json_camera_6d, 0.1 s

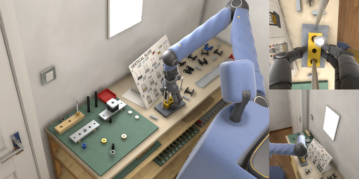R 217 65 2033, 9 65 75, 66 53 -53, 45, tips 0 -35 177, 15 33 178, -15 33 178. Base. Camera 2334, 6 -73 -68
{"arm": {"position": [0.217, 0.065, 2.033], "rotation": [0.745, -0.544, 0.385, 0.661, 0.527, -0.534], "gripper": 0.045, "thumb": [0.000, -0.035, 0.177], "index": [0.015, 0.033, 0.178], "middle": [-0.015, 0.033, 0.178]}, "base": [0.000, 0.000, 0.000]}

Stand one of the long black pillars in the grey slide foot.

{"arm": {"position": [0.217, 0.058, 2.026], "rotation": [0.745, -0.544, 0.385, 0.661, 0.527, -0.535], "gripper": 0.046, "thumb": [0.000, -0.035, 0.177], "index": [0.015, 0.032, 0.178], "middle": [-0.015, 0.032, 0.178]}, "base": [0.000, 0.000, 0.000]}
